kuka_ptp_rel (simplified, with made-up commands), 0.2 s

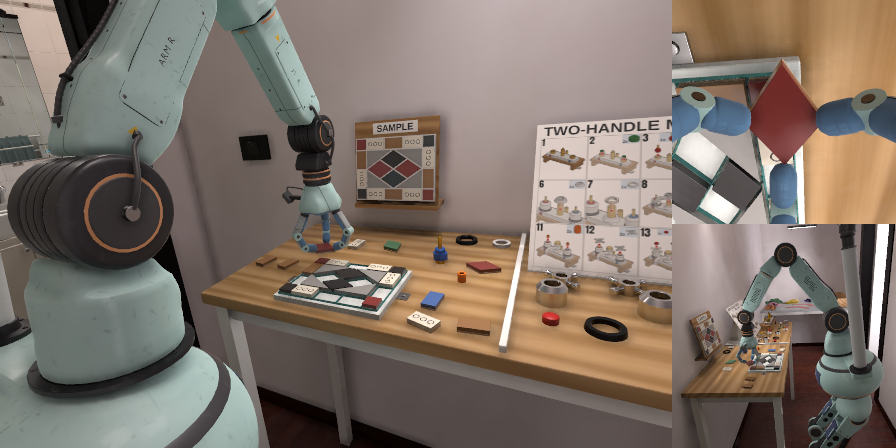R joints 0 23 117 1 32 33, 418 1 50, 1 1 -100, 83 -56 1, 43, tips 0 -30 133, 25 14 132, -26 14 133. Torso joints 275. Base. Camera -230 -426 348, 81 49 -30, 49 -87 -11

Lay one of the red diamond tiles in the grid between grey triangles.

PTP_REL {A1 4.02, A2 -3.07, A3 6.87, A4 1.97, A5 -4.08, A6 -7.13}
GRIP(27.9)
